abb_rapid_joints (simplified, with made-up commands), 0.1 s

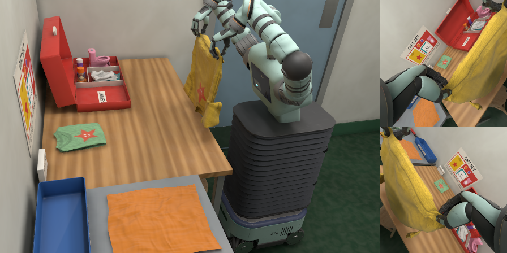R joints 154 77 -80 115 148 -107 93, 410 -122 1154, -6 -2 -100, 96 27 -7, 1, tips 14 35 103, 17 48 105, 4 49 104. L joints 149 75 -74 115 148 -113 101, 411 118 1154, -7 1 -100, -97 22 7, 2, tips 14 -34 103, 18 -48 105, 4 -48 104. Torso joints 121. Base. Camera 917 1317 1671, -27 -79 -55, -96 28 7
T_ROB_R: MoveAbsJ [153.7,77.2,-80.3,114.9,147.7,-107.3,93.0], v10, fine, tool0;
T_ROB_R: g_MoveTo 1.2;
T_ROB_R: Set_thumb [13.5,34.8,102.8];
T_ROB_R: Set_index [17.0,48.5,104.7];
T_ROB_R: Set_middle [3.6,48.6,104.2];
T_ROB_L: MoveAbsJ [149.0,75.2,-74.0,114.6,148.2,-112.9,100.8], v10, fine, tool0;
T_ROB_L: g_MoveTo 1.5;
T_ROB_L: Set_thumb [14.0,-33.9,102.8];
T_ROB_L: Set_index [18.5,-47.7,104.7];
T_ROB_L: Set_middle [4.0,-48.4,104.2];
Set_torso [120.6];
Set_base [0.0,0.0,0.0];

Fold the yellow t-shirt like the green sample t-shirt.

T_ROB_R: g_MoveTo 0.0;
T_ROB_R: Set_thumb [13.8,42.9,99.8];
T_ROB_R: Set_index [16.8,40.5,101.7];
T_ROB_R: Set_middle [3.7,46.3,103.2];
T_ROB_L: g_MoveTo 0.0;
T_ROB_L: Set_thumb [13.6,-42.1,99.7];
T_ROB_L: Set_index [17.6,-40.0,101.7];
T_ROB_L: Set_middle [4.0,-45.7,103.1];
Set_base [0.0,-0.1,0.0];
